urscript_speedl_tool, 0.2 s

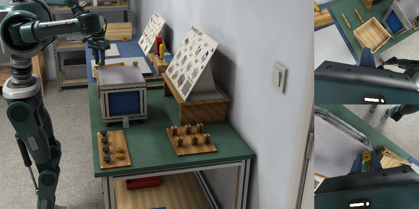R -298 574 1829, -1 100 0, -83 0 56, 27. L -387 494 2185, 56 76 -32, -49 -1 -87, 0. Base. Camera 1641, -1 41 91, 100 2 0

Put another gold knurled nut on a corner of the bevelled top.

speedl(in_tool([0.000, 0.000, 0.022, 0.00, 0.00, 0.00]), a=5) # right
rq_move(254) # right
speedl(in_tool([0.000, 0.000, 0.000, 0.00, 0.00, 0.00]), a=5) # left
rq_move(254) # left
set_base([0.000, 0.000, 0.00])
